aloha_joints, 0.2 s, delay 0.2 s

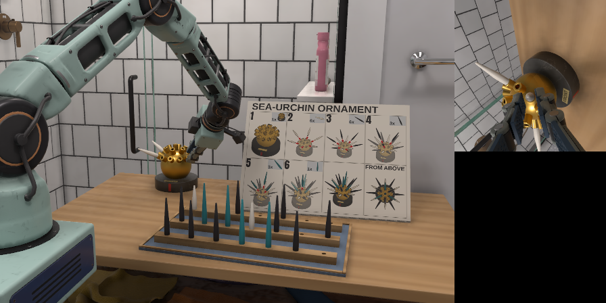R joints 21 52 1 81 74 44 -7, 750 -69 114, 62 49 -62, -65 -13 -75, 18. Torso joints 374. Base. Camera -542 -450 425, 95 21 -22, 21 -98 0
[0.367, 0.899, 0.009, 1.407, 1.293, 0.773, -0.122, 0.13, 0.374, 0.000, 0.000, 0.000]

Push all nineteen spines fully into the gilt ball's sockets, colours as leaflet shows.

[0.384, 0.872, 0.007, 1.435, 1.289, 0.787, -0.130, 0.14, 0.374, 0.000, 0.000, 0.000]
